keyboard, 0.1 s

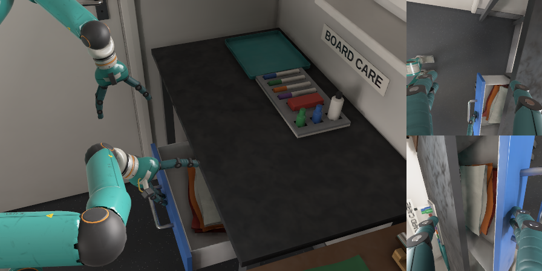R -77 821 703, 72 65 25, -62 76 -19, 126, tips 0 -75 145, 12 74 147, -12 73 147. L -242 729 927, 15 99 5, 94 -16 30, 126, tips 0 75 145, 12 -74 147, -12 -74 147. Base. Camera 1622, -1 68 73, 100 1 0

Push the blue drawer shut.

R> d6 f1 w2
